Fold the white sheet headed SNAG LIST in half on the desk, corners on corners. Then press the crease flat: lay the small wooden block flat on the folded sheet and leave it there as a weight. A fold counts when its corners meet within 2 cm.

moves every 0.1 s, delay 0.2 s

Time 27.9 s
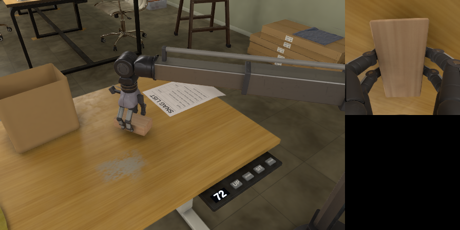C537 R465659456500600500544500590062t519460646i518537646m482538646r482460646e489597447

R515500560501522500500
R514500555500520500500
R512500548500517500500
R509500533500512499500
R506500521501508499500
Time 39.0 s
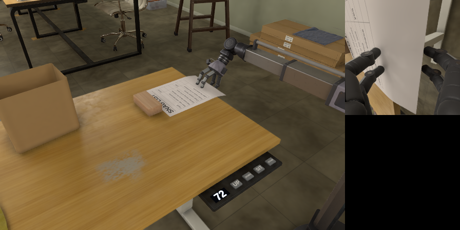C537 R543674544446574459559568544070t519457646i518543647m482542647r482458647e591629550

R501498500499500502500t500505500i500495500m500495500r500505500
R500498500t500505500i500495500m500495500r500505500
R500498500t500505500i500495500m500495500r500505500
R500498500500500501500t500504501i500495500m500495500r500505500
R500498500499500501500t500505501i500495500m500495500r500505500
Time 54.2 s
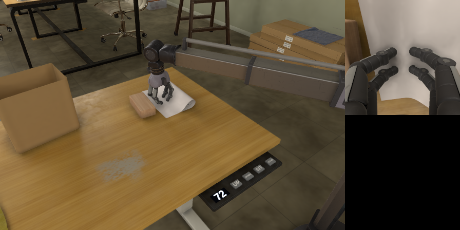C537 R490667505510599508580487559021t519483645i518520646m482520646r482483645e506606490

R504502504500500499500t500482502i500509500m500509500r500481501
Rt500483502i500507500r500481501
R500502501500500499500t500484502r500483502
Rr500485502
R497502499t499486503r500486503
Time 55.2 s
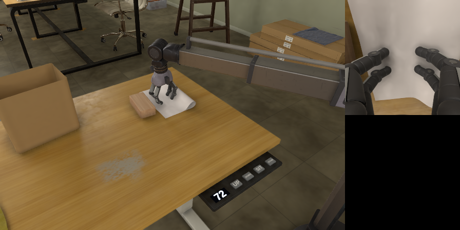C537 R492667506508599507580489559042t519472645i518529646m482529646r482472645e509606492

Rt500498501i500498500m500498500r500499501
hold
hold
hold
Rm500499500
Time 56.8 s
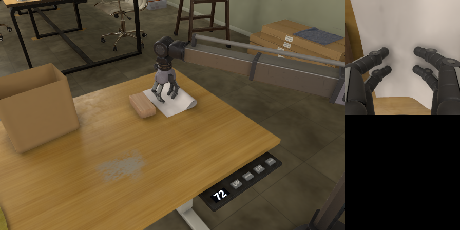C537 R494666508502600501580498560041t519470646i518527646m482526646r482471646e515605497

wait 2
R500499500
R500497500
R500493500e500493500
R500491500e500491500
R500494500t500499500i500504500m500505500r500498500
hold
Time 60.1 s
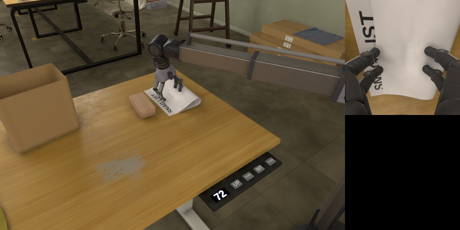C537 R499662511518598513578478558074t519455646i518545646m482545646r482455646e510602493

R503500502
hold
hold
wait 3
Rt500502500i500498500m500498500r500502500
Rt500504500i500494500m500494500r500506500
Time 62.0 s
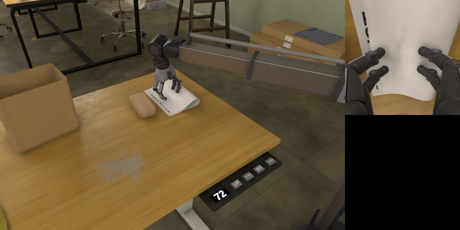C537 R497662511516598512579479558053t519464646i518533646m482534646r482466646e510602493

R498500499499500501500m500501500
Rt500499500r500497500
hold
hold
hold
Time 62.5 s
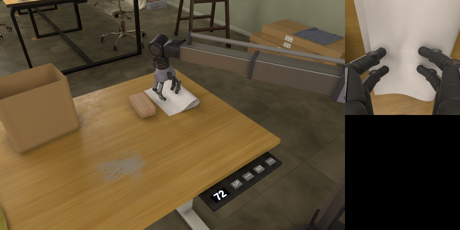C537 R497662510514598511579482559054t518465646i518535646m482534647r482466646e510602493

hold
hold
R499501499499500501500
R498501498498500503500
R497502498497500504500
R497502499497500504500
R498501499
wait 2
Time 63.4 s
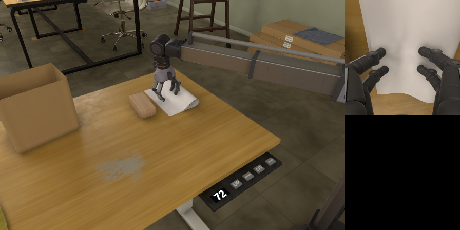C537 R495663509510599507580488559054t518465646i518535646m482534647r482465646e512602494

hold
R500500500
R500504500e500504500
R500509500e500509500
R500511500e500511500
R500507500
hold
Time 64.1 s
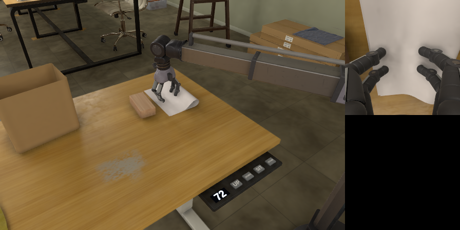C537 R495665509509599507580489559054t518465646i518535646m482534647r482465646e512604494

hold
hold
Rt500499501r500498501
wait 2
R501501502500500499500t500495501i500503500m500504500r500494501
R502501503m500503500r500494502
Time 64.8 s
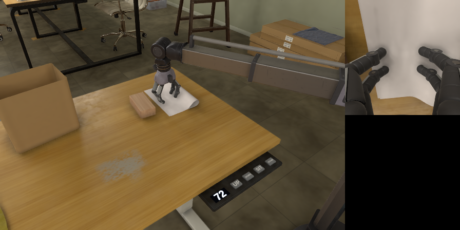C537 R495666509508599506580490559053t518466646i518535646m482534647r482466646e513605494

R503501504500500499500t500490500i500506500m500507500r500489501
R503501504500500499500t500494500i500502500m500502500r500493501
R503502504500500500500t500489500i500507500m500507500r500488501
R503501503t500493500i500503500m500503500r500491501
R503501503t500488500i500508500m500508500r500486501
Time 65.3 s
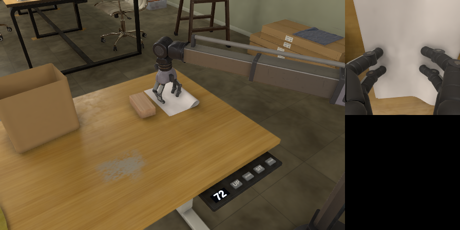C537 R497666510507600505580491559064t518459646i518539646m482539647r482460646e514605496

R502501503501499499500t500492500i500504500m500504500r500490501
R502501503t500488500i500508500m500508500r500485500
R502501503501500499500t500494500i500504500m500504500r500488500
R502501503t500490499i500508500m500508500r500483500
R502501503501500499500t500496500i500503500m500503500r500488500
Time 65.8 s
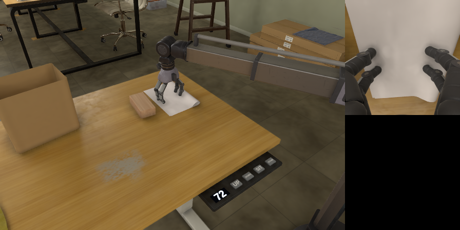C537 R499666512506600503580494560084t518447647i518547646m482547647r482451646e517605498

R502501502t500493499i500507500m500507500r500484499
R502501502502500499500t500503500i500503500m500503500r500490499
R502501502t500500501i500508500m500508500r500486499
R502501502501500500500t500498501i500509500m500509500r500487498
R501501502499500502500t500496501
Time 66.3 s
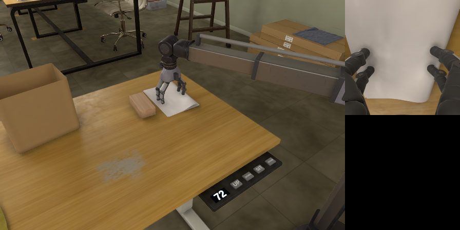C537 R501667513505600502580495560101t518438646i518555647m482555647r482437646e520605500

R501501502497500504500t500496500i500508499m500507499r500498500
R501501502498500504500i500509499m500507499r500508502
Ri500504499m500504499r500510502
R500500500500500500500t500501500
R500500500i500499500r500504501
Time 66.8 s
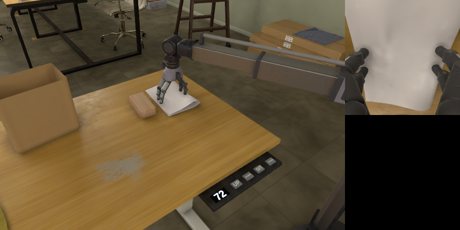C537 R501667514499600499580501560113t518435647i518564647m482564647r482428645e524605502

Rt500502500i500498501m500498501
hold
R500496500e500496500
R500488500e500488500
R500479500m500499500e500481500
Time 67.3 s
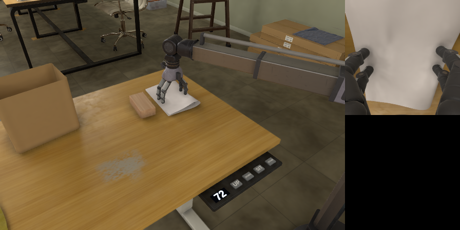C537 R501667514499600499580501560111t518437647i518564647m482564647r482436647e524605502

R500473500e500477500
R500470500t500499500m500500499e500476500
R500470500e500477500
R500473500e500477500
R500478500m500501500e500478500
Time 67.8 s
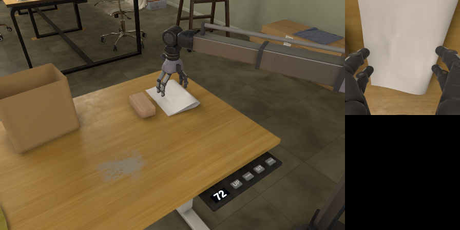C537 R501656514499600499580501560111t518437647i518564647m482563647r482436647e524596502

Ri500500499
hold
hold
hold
hold
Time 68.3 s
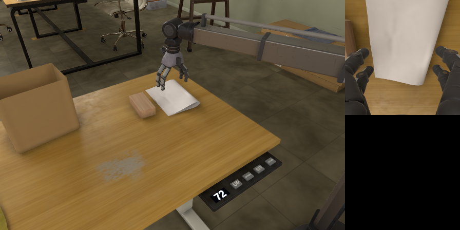C537 R501649514499600499580501560111t518436647i518563647m482564647r482436647e524588502

hold
R495500497500501500500t500502500i500498500m500498500
R487500492t500507500i500494500m500493500r500506499
R475500483500503500500t500510500m500490500r500510499
R465500475501504500500t500503500i500494500m500495500r500504500
R455500467501505500500i500495500m500496500r500504500
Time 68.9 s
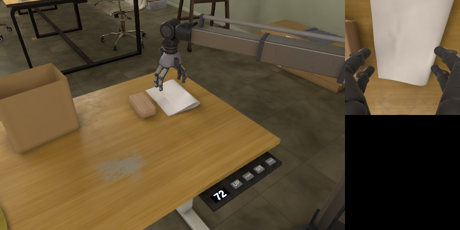C537 R498649511499600499581501559103t518441647i518560646m482560647r482440647e521588501

R451500465500505499500t500499500r500503500
R453500466500505499500t500502500
R458500469500504500500t500504500
R471500479500503501500t500507501i500488501m500488501r500512501
R481499487500502501500t500501500i500499500m500499500r500501500
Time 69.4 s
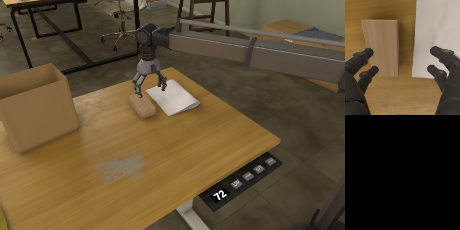C537 R475650495501600500586499552095t518444647i518554646m482554647r482446646e500588487

R491500494t500500499i500502500r500498500
hold
hold
hold
hold
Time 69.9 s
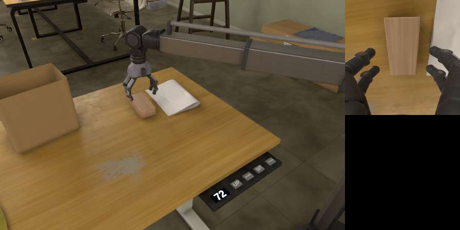C537 R468650490500600500587500550090t518447646i518553647m482553647r482447647e492588481

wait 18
R500504500e500504501
R500511500e500511501
R500520500e500518501
R500526500e499523500
R500529500e499524500
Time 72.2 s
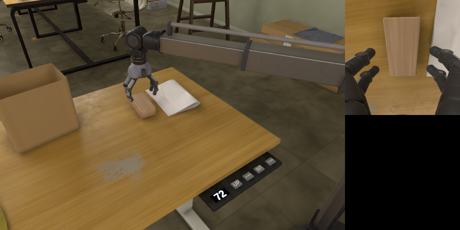C537 R469651490500600500587500550091t518447646i518553647m482553647r482447647e492590481

R500527500e499523500
R500522500e499522500
R500513500e499513501
hold
hold
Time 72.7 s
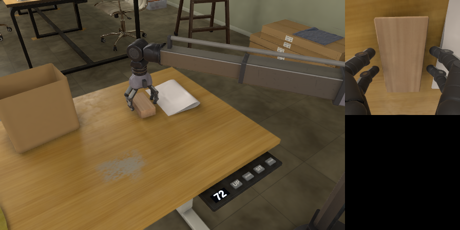C537 R469663490500600500587500550091t518447646i518553647m482553647r482447647e492602481

hold
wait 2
Rt500507500i500494500m500494500r500505500
Rt500512500i500489500m500489500r500511500
Rt500511500i500488500m500488500r500512500
Rt500507500i500488500m500488500r500512500
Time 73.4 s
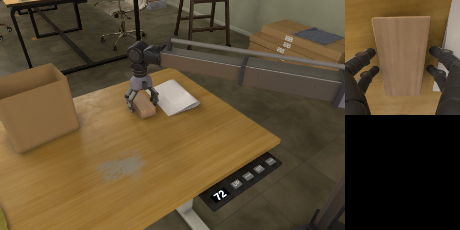C537 R469664490500600500587500550088t518449646i518552647m482552647r482448647e492603481

Ri500495500m500495500r500505500
Rt500492500i500499500m500499500r500501500
Rt500507499i500479496m500479496r500522496
Rt500524495i500458487m500458487r500542487
Rt500536490i500448477m500447477r500555476
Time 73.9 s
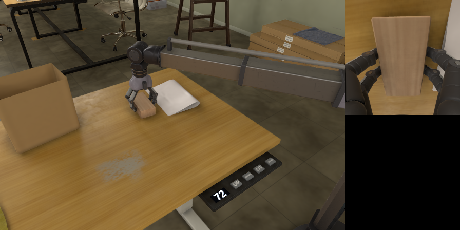C537 R469664490500600500587500550068t518457646i518541647m482541647r482458647e492603481

Ri500450478r500556476
Rt500534491m500450478
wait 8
R500496500e499496500
R500488500e499488500
R500480500e499481500
R500476500e499477500
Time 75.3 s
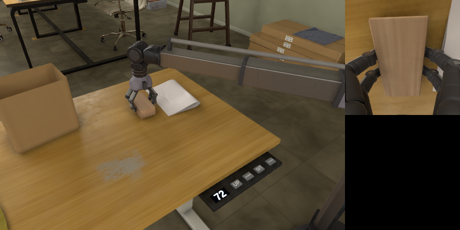C537 R469664490500600500587500550062t518459646i518537646m482537646r482459646e492603481

R500478500e499479500
R500486500e499487500
Re499496500
hold
hold
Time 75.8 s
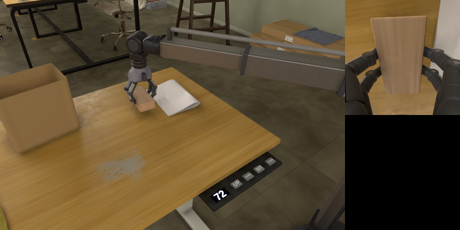C537 R469654490500600500587500550062t518459646i518537646m482537646r482459646e492593481

R505501503
R510500506500499500500
R519500513500498500500
R527500519500497500500
R535500525500497500500
